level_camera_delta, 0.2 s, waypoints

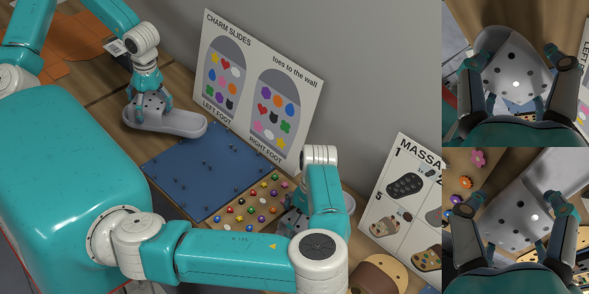R 193 1018 715, 0 100 -1, 66 -1 -75, 112, tips 0 -63 123, 63 0 123, 0 63 123, -63 0 123. L -201 960 1067, 0 100 0, 31 0 95, 112, tips 0 63 123, 49 0 125, 0 -62 123, -49 0 125. Base. Camera 1075, -1 73 69, 100 1 0

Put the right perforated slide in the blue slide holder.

R500499500500500500499t500499500i499500500m500499500r501500500 L527500471499534499501t500499500i498500500m500499500r503500500 B500500499
